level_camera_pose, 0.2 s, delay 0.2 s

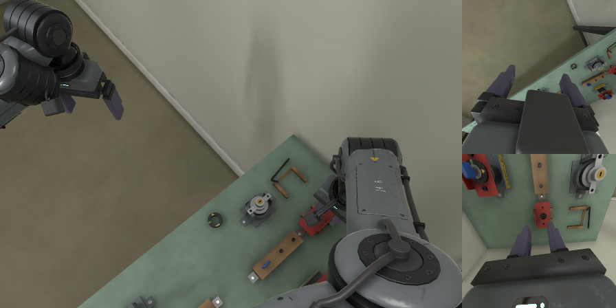R 224 751 213, 0 100 0, -71 0 70, 34. L -282 559 377, 0 100 0, 99 0 -16, 94. Base. Camera 910, 0 90 44, 100 0 0
R556688303500600500429500570034 L429640344500600500599500484094 B500500500

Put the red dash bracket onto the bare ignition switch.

R562694305500600500434500575034
